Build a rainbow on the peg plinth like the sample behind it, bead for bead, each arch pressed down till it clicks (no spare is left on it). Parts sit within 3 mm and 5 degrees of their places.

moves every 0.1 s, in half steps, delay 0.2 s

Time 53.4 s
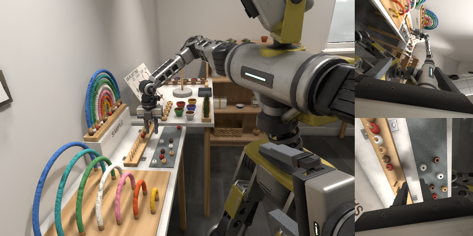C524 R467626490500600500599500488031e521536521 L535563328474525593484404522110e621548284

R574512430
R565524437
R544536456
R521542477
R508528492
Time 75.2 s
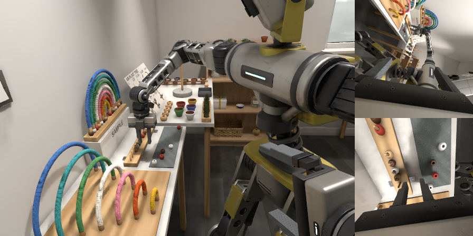C524 R462626469499600500599500488031e507539516 L535563328474525593484404522110e621547284

R543536486
R520538493
R506526498
hold
hold
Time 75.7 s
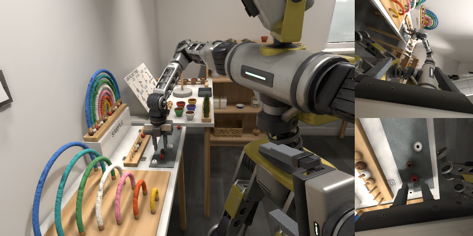C524 R476634464500600500599500488031e508540516 L535563328474525593484404522110e621547284

hold
R498518498
R498534498
R500538500
R500530500
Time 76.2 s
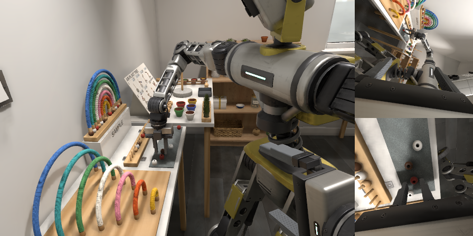C524 R476637464500600500599500488031e507540516 L535563328474525593484404522110e621547284

R502518500
hold
hold
R498498500500500500484
hold
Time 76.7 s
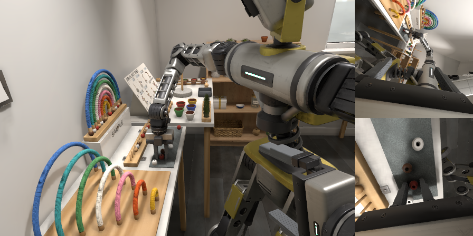C524 R477643464500600500599500488031e504542514 L535563328474525593484404522110e621547284

R500500500
hold
R500496500500500500493
R500472500500500500504
R496446500
R484432501
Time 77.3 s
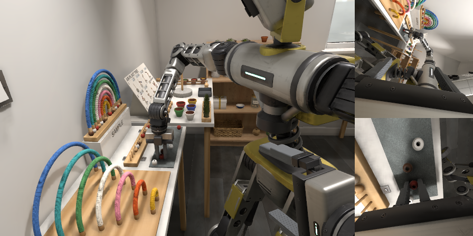C524 R476642464500600500599500488021e504542514 L535563328474525593484404522110e621547284

R468432504
R443452509
R419476512
R403492513
R401500513
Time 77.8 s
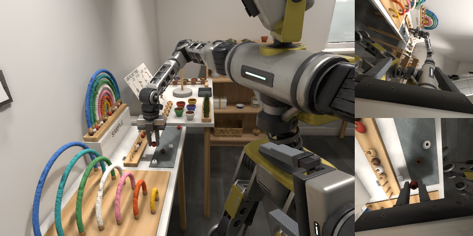C524 R467626466500600500599500488021e508539516 L535563328474525593485404522110e621547284

R419510510e455504474
R444516507e463500476
R470512505
hold
hold
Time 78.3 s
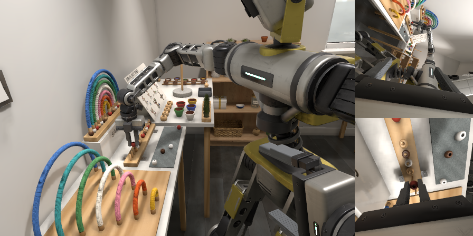C524 R446628468500600500599500488021e497541509 L535563328474525593484404522110e621547284

hold
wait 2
R500504502
R500510502
R500520500
R500530500
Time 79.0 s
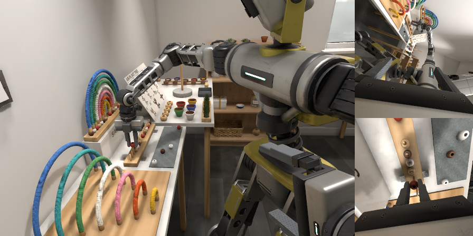C524 R446629469500600500599500488021e496541509 L535563328474525593484404522110e621547284

R500540500
R500542500500500500510
R500526500
hold
R500500500
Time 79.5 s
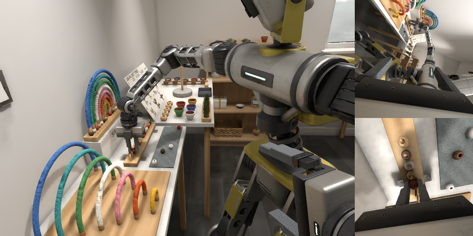C524 R446637469500600500599500488022e493543507 L535563328474525593484404522110e621547284

R500496500
R500474500
R502450498
R517444489
R535454478
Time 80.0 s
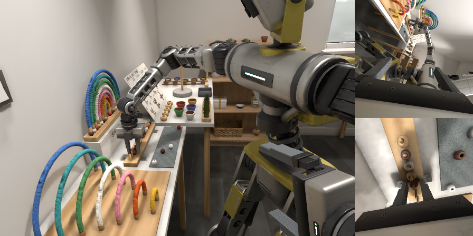C524 R446636469500600500599500488031e494543507 L535563328474525593484404522110e621547284

R560474463
R578494454
R582512452
R572524455
R550536470
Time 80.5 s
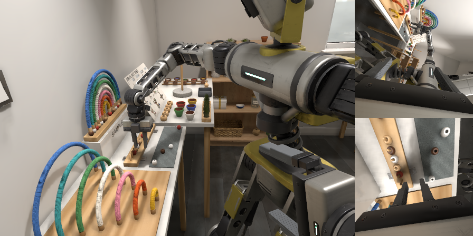C524 R458627461500600500599500488031e500541511 L535563328474525593484404522110e621547284

R525540485
R510528494
hold
hold
hold
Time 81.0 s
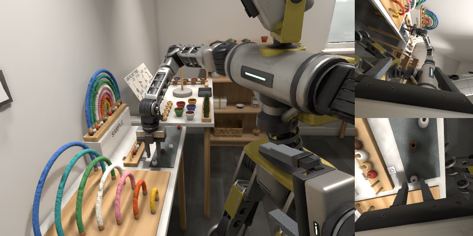C524 R470635454500600500599500488031e498543510 L535563328474525593484404522110e621547284

R498518500
R500536500
R500538500
R500530500
R500518500
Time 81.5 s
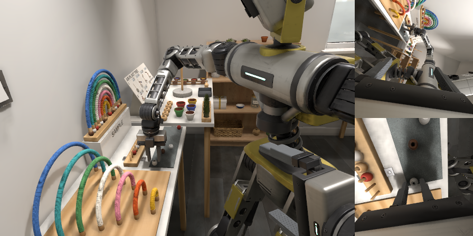C524 R470640454500600500599500488031e496544509 L535563328474525593484404522110e621547284

hold
hold
R500498500500500500484
hold
hold
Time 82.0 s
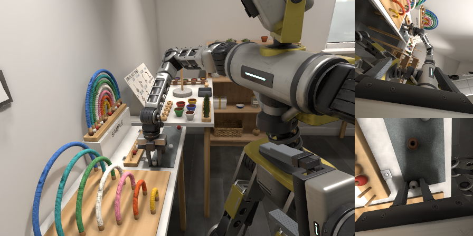C524 R470643454500600500599500488031e495546507 L535563328474525593484404522110e621547284

hold
R498496500
R498476500500500500493
R498452500500500500504
R490436504
R476432509
